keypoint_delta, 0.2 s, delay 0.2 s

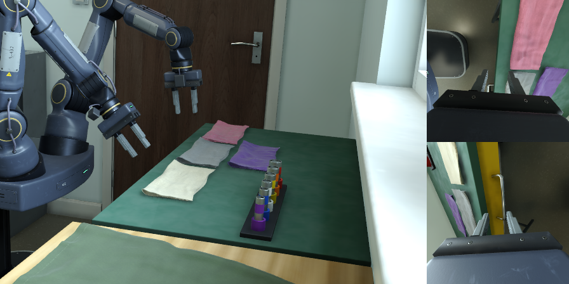R -184 413 1486, 64 76 -15, -74 65 17, 39. L -65 335 1694, 15 99 -4, 96 -15 -21, 45. Base. Camera 1206, 2 25 97, 100 -6 0

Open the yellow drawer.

R522543499497506500495503501 L500500500 B500500500
